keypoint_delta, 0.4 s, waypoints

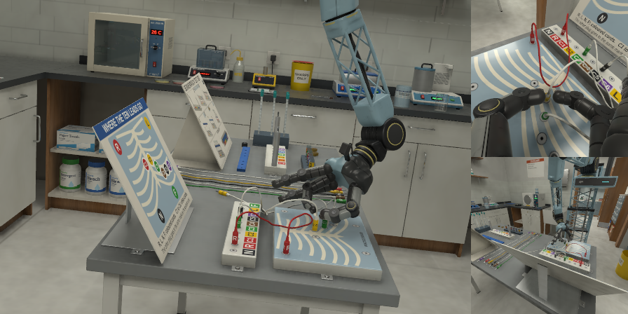R 229 432 1289, -59 63 -51, -71 -10 70, 11, tips 0 -19 158, 30 122 159, 0 15 159, -30 121 160. Camera 1298, 2 24 97, 100 -9 0

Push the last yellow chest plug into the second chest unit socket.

R526471527503499496495497504t500498500i500503497m500503501r500503497
